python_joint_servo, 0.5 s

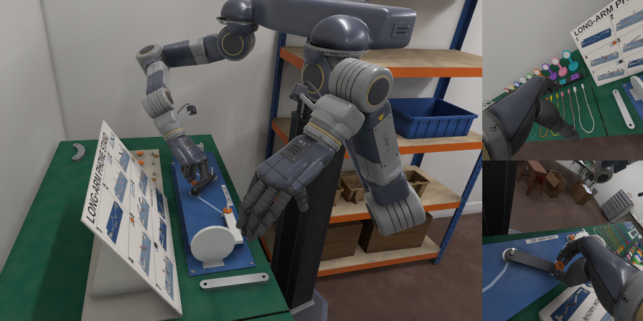R joints 42 71 -108 108 -84 55 124, 297 -29 92, -1 0 -100, -42 91 0, 17, tips 16 32 125, 24 65 126, 6 63 125, -10 42 58, -21 40 53. L joints 91 49 -41 123 65 -110 -1, 337 398 279, 0 0 -100, -100 0 0, 96, tips 15 12 123, 21 -106 124, 4 -106 125, -13 -107 122, -28 -104 102. Torso joints 619. Base. Camera 627 754 613, -46 -75 -47, -87 49 6
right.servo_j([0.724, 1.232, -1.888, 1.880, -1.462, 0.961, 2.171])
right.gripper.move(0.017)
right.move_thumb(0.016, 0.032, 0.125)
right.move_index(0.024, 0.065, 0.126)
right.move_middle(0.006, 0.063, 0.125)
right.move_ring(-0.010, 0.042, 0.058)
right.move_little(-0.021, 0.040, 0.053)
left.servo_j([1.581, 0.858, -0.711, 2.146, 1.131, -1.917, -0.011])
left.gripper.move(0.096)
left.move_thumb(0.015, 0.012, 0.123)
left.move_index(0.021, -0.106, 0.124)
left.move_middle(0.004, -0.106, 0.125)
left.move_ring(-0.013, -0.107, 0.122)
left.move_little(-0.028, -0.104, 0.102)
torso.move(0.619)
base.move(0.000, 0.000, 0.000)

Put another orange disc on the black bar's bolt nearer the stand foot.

right.servo_j([0.723, 1.210, -1.914, 1.857, -1.478, 0.943, 2.152])
right.gripper.move(0.002)
right.move_thumb(0.017, 0.037, 0.123)
right.move_index(0.024, 0.062, 0.125)
right.move_middle(0.006, 0.060, 0.124)
right.move_ring(-0.011, 0.042, 0.058)
